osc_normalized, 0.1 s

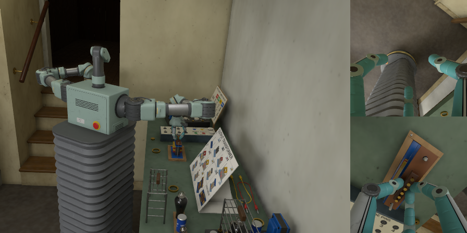R 406 -296 968, 4 -8 -100, -52 85 -9, 10, tips 0 -18 147, 6 7 144, -9 7 144. L 398 401 1050, 1 0 -100, 100 0 1, 81, tips 0 48 146, 42 -25 146, -42 -24 147. Base. Camera -1159 -1000 1779, 84 39 -36, 45 -89 8

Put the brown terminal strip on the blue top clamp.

[0.000, -0.003, -0.003, 0.000, 0.000, 0.000, 1.00, 0.000, 0.000, 0.000, 0.003, -0.007, 0.001, 0.000, 0.000, 0.000, 0.000, 0.000, 0.000, 0.000, 0.000, 0.000, -0.13, 0.000, 0.000, 0.000, 0.000, 0.000, 0.000, 0.000, 0.000, 0.000, 0.000, 0.000, 0.000]
